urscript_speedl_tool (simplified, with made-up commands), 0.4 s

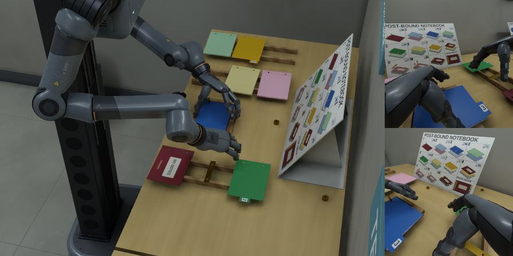R 50 1223 1269, 0 88 48, 100 5 -8, 96, tips 17 -12 122, 29 104 124, 6 106 125, -18 106 121. L 52 1237 1430, -5 81 -59, -94 15 30, 96, tips 17 19 119, 29 -108 123, 6 -113 121, -19 -112 118. Base. Camera 1288, -1 67 74, 100 2 0

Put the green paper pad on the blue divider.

right: speedl(in_tool([0.000, 0.000, 0.000, 0.00, 0.00, 0.00]), a=5)
right: rq_move(0)
right: set_thumb([0.000, 0.000, 0.000])
right: set_index([0.000, 0.000, 0.000])
right: set_middle([0.000, 0.000, 0.000])
right: set_ring([0.000, 0.000, 0.000])
left: speedl(in_tool([0.032, -0.008, -0.083, 0.00, 0.00, 0.00]), a=5)
left: rq_move(0)
left: set_thumb([0.000, -0.016, 0.008])
left: set_index([-0.002, 0.012, 0.008])
left: set_middle([0.000, 0.013, 0.008])
left: set_ring([0.003, 0.012, 0.009])
set_base([0.000, 0.000, 0.000])
